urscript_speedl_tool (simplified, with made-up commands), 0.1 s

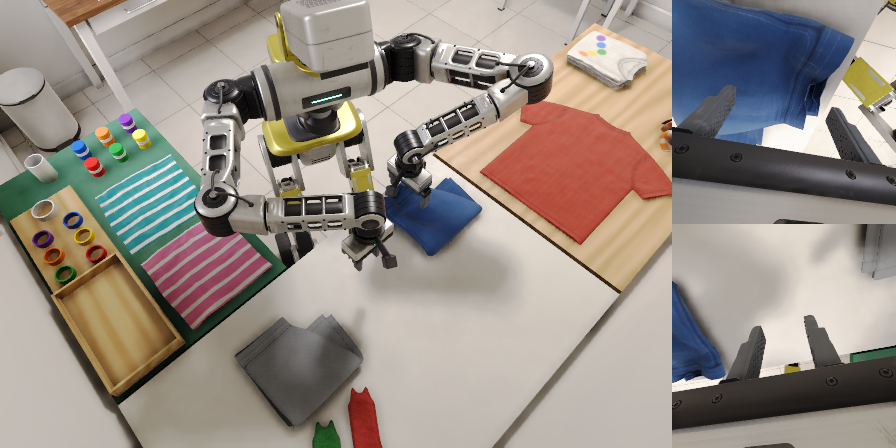R 40 929 459, 0 100 0, -75 0 -67, 44. L 163 990 688, 10 99 10, -67 0 74, 100. Base. Camera 1061, -3 86 51, 100 3 0

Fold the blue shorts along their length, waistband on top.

right: speedl(in_tool([0.000, 0.000, 0.000, 0.00, 0.00, 0.00]), a=5)
right: rq_move(153)
left: speedl(in_tool([-0.060, -0.069, -0.067, -0.01, 0.14, 0.00]), a=5)
left: rq_move(38)
set_base([0.000, 0.000, 0.00])
